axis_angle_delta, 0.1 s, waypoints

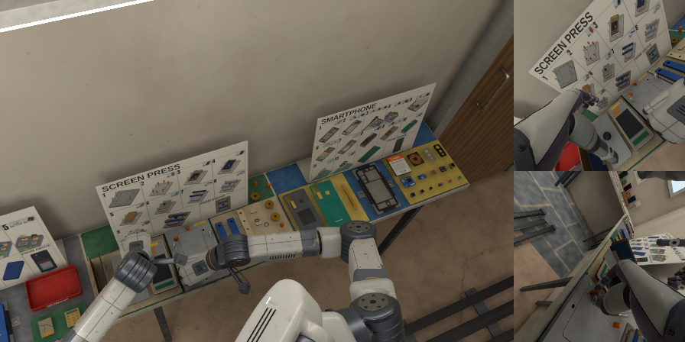R 439 49 34, 37 9 -93, -14 99 4, 1, tips 16 36 124, 16 58 125, 7 45 62, -10 43 56, -22 42 51. L 479 150 172, 0 0 -100, -99 17 0, 96, tips 15 12 123, 21 -106 124, 4 -106 125, -13 -107 122, -28 -104 102. Base. Camera -12 158 1404, 44 -27 -86, -40 -91 8

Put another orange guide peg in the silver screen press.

right position: 0.0 0.0 -0.2; rotation: -0.57 0.09 -0.81 0.6; gripper: 0.0; thumb: 0.1 1.1 -0.3; index: 0.2 -1.1 -0.4; middle: 0.0 0.0 0.0; ring: 0.0 0.0 0.0; little: 0.1 -0.1 0.1
left position: -0.1 0.1 -0.1
base: 0.0 -0.1 0.0
